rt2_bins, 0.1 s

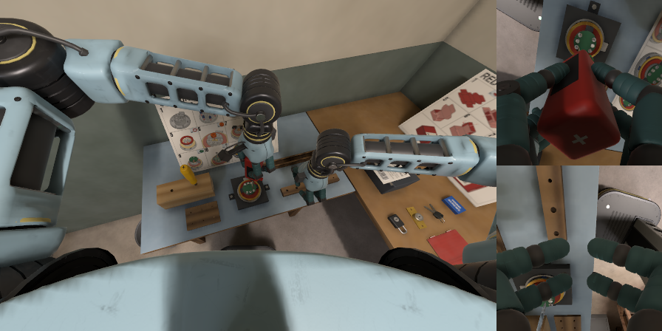R 331 -182 115, 0 0 -100, -96 -27 0, 13, tips 19 -15 109, 19 14 109, -19 15 109, -19 -14 109. L 354 -17 225, -1 2 -100, 85 53 1, 18, tips 19 17 129, 19 -17 129, -19 -19 128, -19 20 129. Base. Head 0 60. Camera 121 -2 633, 50 0 -87, 0 -100 0

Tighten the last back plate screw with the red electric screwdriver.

0 128 128 128 128 128 128 225 128 128 128 128 128 128 128 128 128 128 128 128 128 128 128 128 128 128 248 128 128 128 128 128 128 128 128 128 128 128 128 128 128 128 128 128
